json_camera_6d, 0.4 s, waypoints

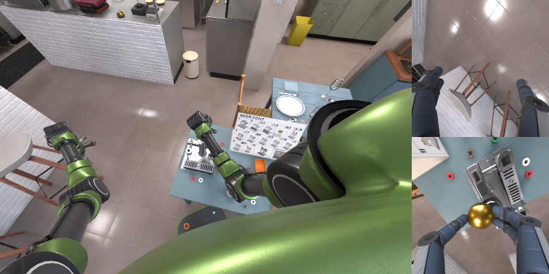R -8 -13 946, -3 50 87, -57 70 -43, 41, tips 0 -30 145, 12 28 147, -12 29 146. L -666 77 848, -33 14 93, 32 95 -3, 126, tips 0 75 145, 12 -74 147, -12 -74 147. Base. Head -23 60. Camera 1819, 0 -50 -87
{"right": {"position": [-0.008, -0.013, 0.946], "rotation": [0.821, 0.506, -0.265, -0.570, 0.703, -0.426], "gripper": 0.041, "thumb": [0.000, -0.030, 0.145], "index": [0.012, 0.028, 0.147], "middle": [-0.012, 0.029, 0.146]}, "left": {"position": [-0.666, 0.077, 0.848], "rotation": [0.889, -0.289, 0.356, 0.319, 0.947, -0.027], "gripper": 0.126, "thumb": [0.000, 0.075, 0.145], "index": [0.012, -0.074, 0.147], "middle": [-0.012, -0.074, 0.147]}, "base": [0.000, 0.000, 0.000], "head": [-0.409, 1.047]}

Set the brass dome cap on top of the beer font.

{"right": {"position": [-0.021, 0.009, 0.939], "rotation": [0.735, 0.595, -0.325, -0.678, 0.625, -0.388], "gripper": 0.026, "thumb": [0.000, -0.010, 0.139], "index": [0.012, 0.013, 0.143], "middle": [-0.012, 0.013, 0.142]}, "left": {"position": [-0.667, 0.077, 0.848], "rotation": [0.888, -0.289, 0.357, 0.318, 0.948, -0.026], "gripper": 0.126, "thumb": [0.000, 0.075, 0.145], "index": [0.012, -0.074, 0.147], "middle": [-0.012, -0.074, 0.147]}, "base": [0.000, 0.000, 0.000], "head": [-0.409, 1.047]}
